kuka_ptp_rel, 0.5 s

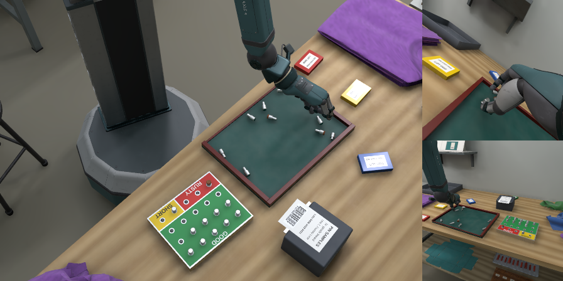R joints -38 82 85 -43 12, 550 409 43, 19 31 -93, 84 44 32, 23, tips 15 20 125, 15 73 126, 7 44 74. Torso joints 840. Camera 1164 -145 1133, -50 19 -84, 38 93 -1

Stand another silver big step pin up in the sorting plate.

PTP_REL {A1 1.09, A2 1.87, A3 -0.13, A4 0.65, A5 37.53}
GRIP(23.5)
